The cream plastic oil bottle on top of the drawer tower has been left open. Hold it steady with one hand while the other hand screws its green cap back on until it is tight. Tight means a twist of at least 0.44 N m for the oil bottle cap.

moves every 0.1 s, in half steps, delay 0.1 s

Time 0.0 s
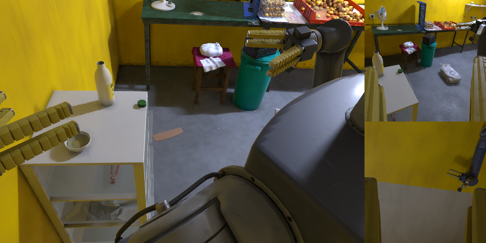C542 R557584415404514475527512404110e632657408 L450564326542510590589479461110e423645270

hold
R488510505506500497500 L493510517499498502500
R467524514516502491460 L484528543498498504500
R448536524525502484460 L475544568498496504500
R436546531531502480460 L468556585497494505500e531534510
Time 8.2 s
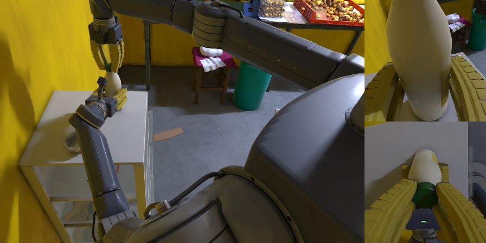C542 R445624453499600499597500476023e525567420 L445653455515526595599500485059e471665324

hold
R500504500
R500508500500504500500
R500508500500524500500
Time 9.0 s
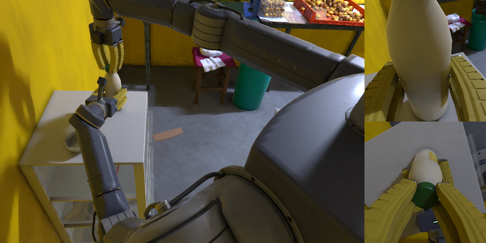C542 R445624453499600499578501437023e525570421 L445653455515526595599500485059e471665324

R500504500500616500500
R500504500500616500500
R500504500500616500500
R500504500500616500500
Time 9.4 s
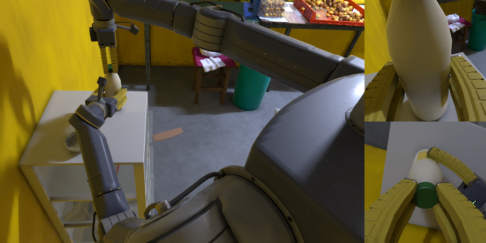C542 R445625453499600500504501400023e526571421 L445653455515526595599500485059e471665324

R500504500500616500500
R500504500500616500500
R500504500500616500500
R500504500500616500500e493516492
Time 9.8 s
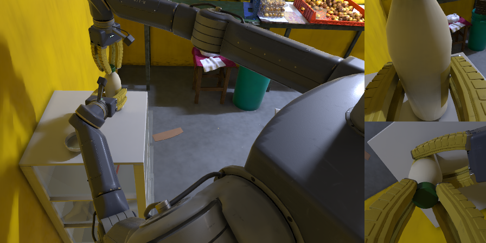C542 R445625453499600501428501431023e525572420 L445653455515526595599500485059e471665324

R500506500500616500500
R500506500500616500500
R500504500500616500500
R500504500500616500500
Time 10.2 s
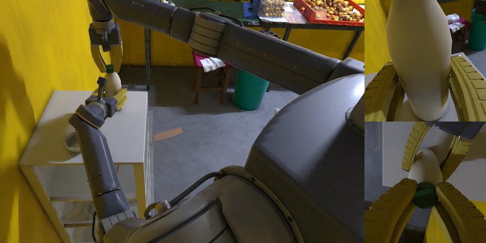C542 R445625453500600502400500508023e524574419 L445653455515526595599500485059e471665324

R500506500500616500500
R500506500500612500500
R500506500500608500500
R500506500500606500500
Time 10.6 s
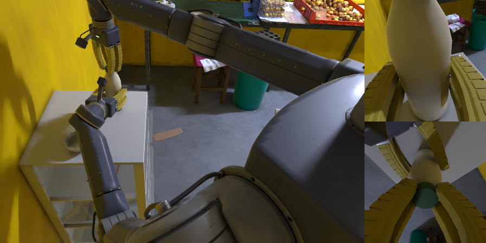C542 R445625453501600501438500579023e522575417 L445653455515526595599500485059e471665324

R500506500500606500500
R500506500500596500500
R500504500499582502500e504498505
R499504502500564500500e505494507
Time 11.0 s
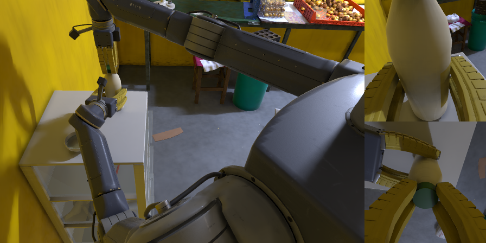C542 R445625453501600500504500600023e522575417 L445653455516526595599500484059e470665324

R501504503500550500500e504494505 L499500502500494500500
R502504501500534500500e503498504 L500500500
hold
hold
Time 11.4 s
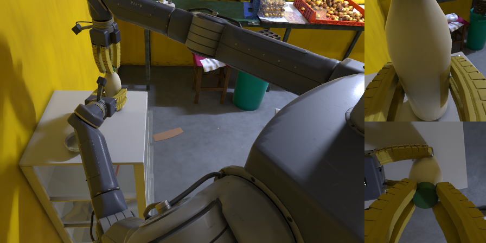C542 R445625453501600500531500595023e522574418 L445653455516526595599500483059e470665324

R499504502500506500521 L500500500500494500526
L500500500500496500500
hold
R499504502500506500500 L500502500
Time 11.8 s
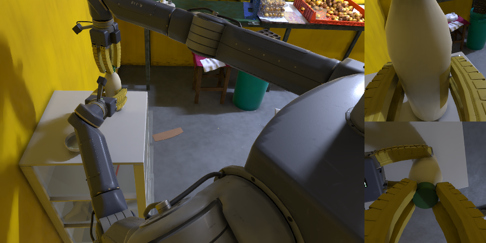C542 R445626453501600499532500595031e522574417 L445652455516526595599500483069e470665324

R500500500
hold
hold
R502490501 L499498490
